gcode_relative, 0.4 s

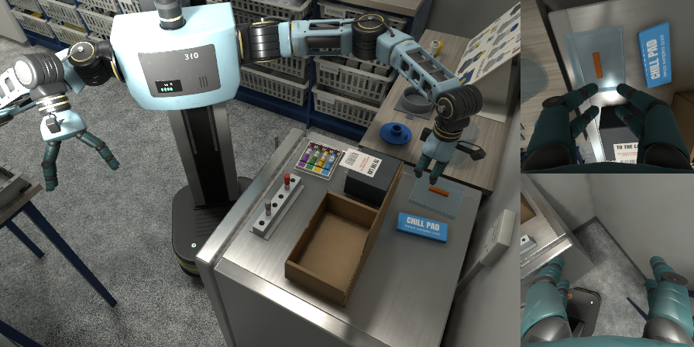R 430 -216 246, 56 15 -82, 26 -97 0, 112, tips 19 -66 131, 19 66 131, -19 66 131, -19 -66 131. L 452 592 98, 0 2 -100, 67 -74 -1, 24, tips 19 20 131, 19 -20 131, -19 -20 131, -19 20 131. Base. Camera 1015 113 855, -64 6 -76, 14 99 -5

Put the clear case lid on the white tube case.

T1 G91 G1 X0.2 Y0.4 Z0.0
T2 G91 G1 X5.2 Y20.1 Z-7.6 A-0.8 B0.1 C3.8 S24.1
